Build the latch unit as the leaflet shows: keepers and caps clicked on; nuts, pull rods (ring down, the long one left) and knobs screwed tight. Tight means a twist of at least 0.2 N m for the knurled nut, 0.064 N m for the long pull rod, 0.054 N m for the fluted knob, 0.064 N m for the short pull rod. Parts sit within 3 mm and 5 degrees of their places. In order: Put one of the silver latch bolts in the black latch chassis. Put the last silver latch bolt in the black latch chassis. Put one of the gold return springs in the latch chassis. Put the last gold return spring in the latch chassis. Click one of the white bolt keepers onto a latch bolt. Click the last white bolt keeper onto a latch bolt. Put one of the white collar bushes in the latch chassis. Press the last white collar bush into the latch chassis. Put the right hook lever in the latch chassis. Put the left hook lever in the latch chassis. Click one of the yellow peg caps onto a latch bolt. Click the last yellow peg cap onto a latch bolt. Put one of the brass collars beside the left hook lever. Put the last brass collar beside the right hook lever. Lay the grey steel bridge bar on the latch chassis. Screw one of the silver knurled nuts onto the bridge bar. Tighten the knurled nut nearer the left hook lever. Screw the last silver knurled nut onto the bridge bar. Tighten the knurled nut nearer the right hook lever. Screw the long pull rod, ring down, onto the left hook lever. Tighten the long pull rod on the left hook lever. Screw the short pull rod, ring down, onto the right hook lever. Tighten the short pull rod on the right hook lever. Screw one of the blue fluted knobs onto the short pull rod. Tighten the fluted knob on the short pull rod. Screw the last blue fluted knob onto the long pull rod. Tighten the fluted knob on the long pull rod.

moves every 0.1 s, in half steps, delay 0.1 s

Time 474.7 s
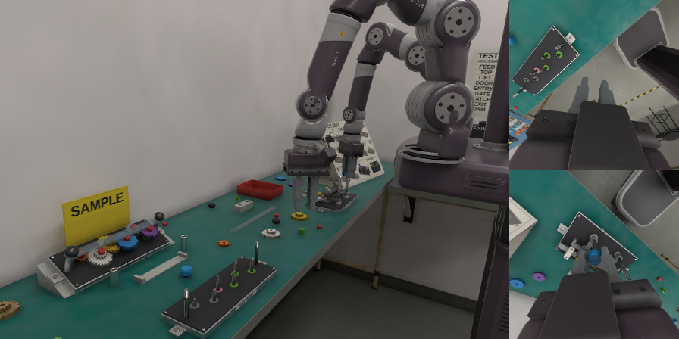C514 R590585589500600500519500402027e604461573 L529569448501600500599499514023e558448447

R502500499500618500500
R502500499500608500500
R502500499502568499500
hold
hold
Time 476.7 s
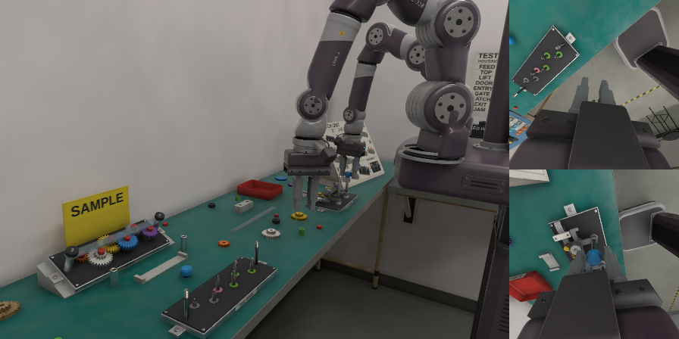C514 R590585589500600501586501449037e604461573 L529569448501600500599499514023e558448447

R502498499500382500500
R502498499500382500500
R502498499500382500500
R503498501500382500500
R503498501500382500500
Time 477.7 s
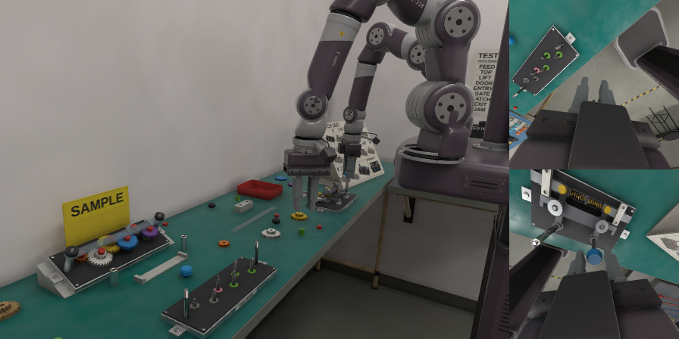C514 R590585589500600501488499599037e604461572 L529569448501600500599499514023e558448447

R500500500500380500500
R500500500500382500500
R502498499500384500500
R502496499500382500500e496496505 Le502500499
R502498499500382500500
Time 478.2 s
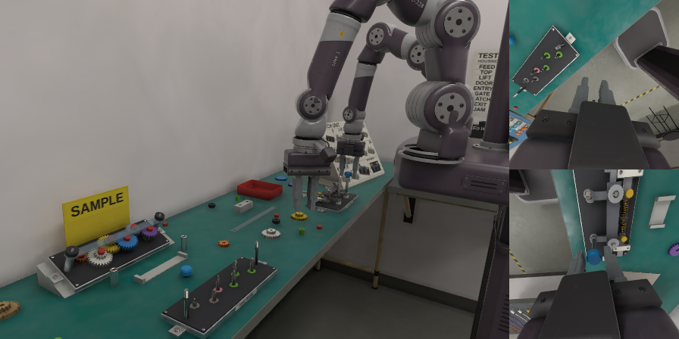C514 R590585589500600500405500532037e604461572 L529569448501600500599499514023e558448447

R502500499501382502500
R502500499501408502500
R502498499500456500500
hold
hold
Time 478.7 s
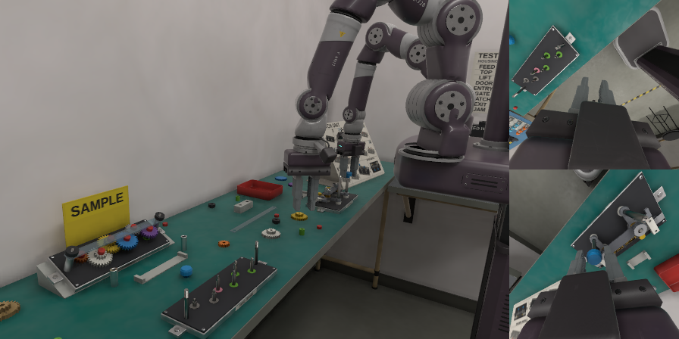C514 R590585589500600500409500458037e604461573 L529569448501600500599499514023e558448447

R502498499500502500495
hold
R502498499500500500495
hold
R502498499500500500495
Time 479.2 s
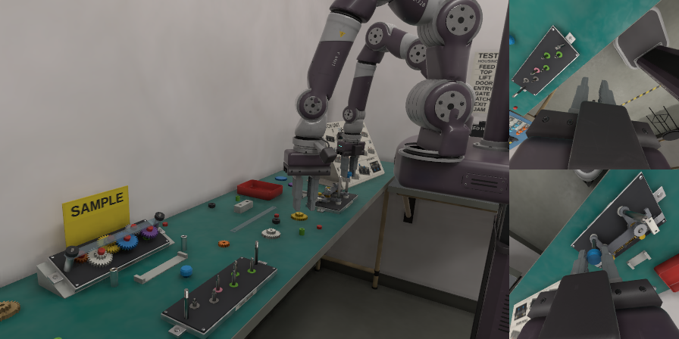C514 R590585589500600500409500458028e603461573 L529569448501600500599499514023e558448447

hold
R502498499501508502495
R502498499501550502500
R503498501500594500504
R503498501500612500500
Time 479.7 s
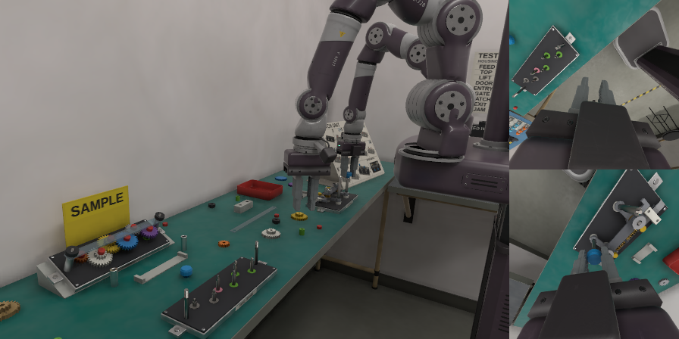C514 R590585589499600500401499483027e604461573 L529569448501600500599499514023e558448447

R502498499500618500500
R502498499500618500500
R502498499500616500500
R502498499500618500500
R502498499500618500500
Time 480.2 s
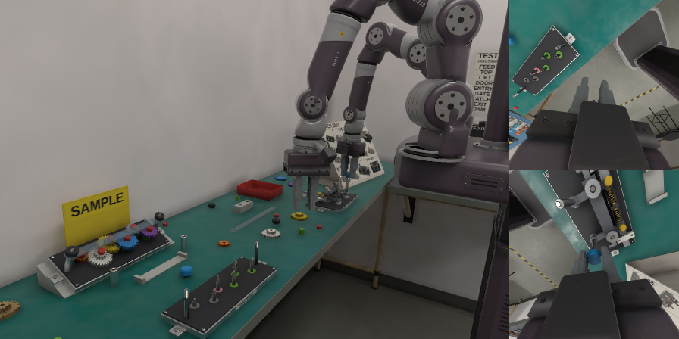C514 R590585589499600501441499580027e604461573 L529569448501600500599499514023e558448447

R502498499500618500500
R502498499500618500500
R502498499500618500500
R502498499500618500500
R502498499500618500500
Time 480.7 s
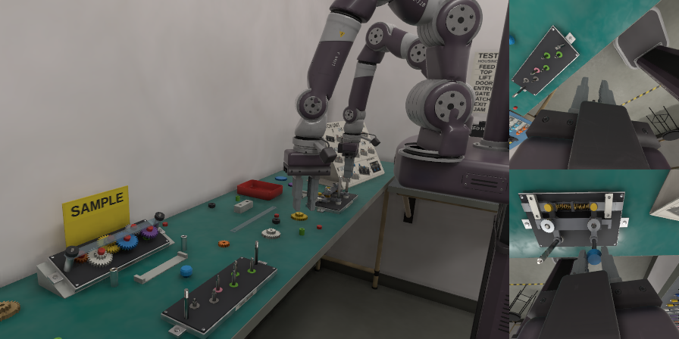C514 R590585589500600501536499593027e604461573 L529569448501600500599499514023e558448447

R502498499500618500500
R502498499500618500500
R502498499500618500500
R502498499501618502500
R502498499501618502500
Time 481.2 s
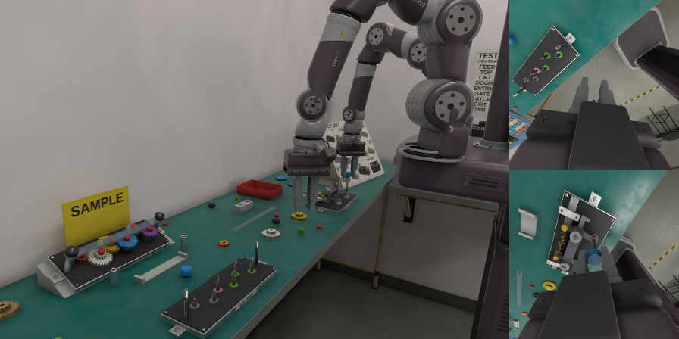C514 R590585589500600500600500497027e604461572 L529569448501600500599499514023e558448447

R503498501500618500500
R503498501500618500500
R502498499500616500500
R502498499500616500500
R502498499500618500500
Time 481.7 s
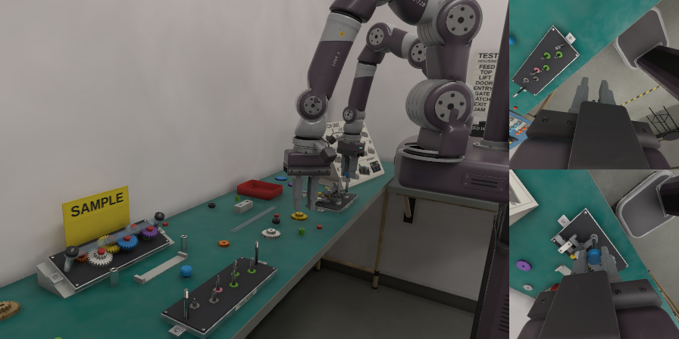C514 R590585589500600500542500409027e604462572 L529569448501600500599499514023e558448447

R502498499501618502500
R502498499502618499500
R502498499500610500500
R502498499500568500500
R502498499500524500500
